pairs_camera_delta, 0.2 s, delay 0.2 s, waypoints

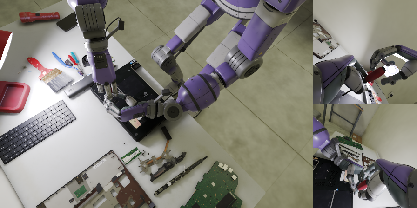R -151 -54 727, -9 48 87, 27 85 -44, 37, tips 15 21 124, 24 72 125, 7 73 125, -10 40 66. L -162 -25 766, -80 -56 24, 60 -67 45, 10, tips 15 -30 124, 21 -54 126, 4 -54 125, -10 -35 99. Base. Camera 788, 8 -45 -89

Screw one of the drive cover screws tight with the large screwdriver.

R: position x=-2 y=+1 z=-3 rotation rx=+3.5 ry=-22.1 rz=-40.4 grip=-1 thumb thumb_x=+0 thumb_y=+0 thumb_z=+0 index index_x=+0 index_y=+0 index_z=+0 middle middle_x=+0 middle_y=+0 middle_z=+0 ring ring_x=+0 ring_y=+0 ring_z=+0 | L: position x=+0 y=+0 z=+0 rotation rx=+0.1 ry=-0.1 rz=+0.0 thumb thumb_x=+0 thumb_y=+1 thumb_z=+0 index index_x=+0 index_y=+0 index_z=+0 middle middle_x=+0 middle_y=+0 middle_z=+0 ring ring_x=+0 ring_y=+0 ring_z=+0 | base forward=+0 left=+0 turn_left=+0.0
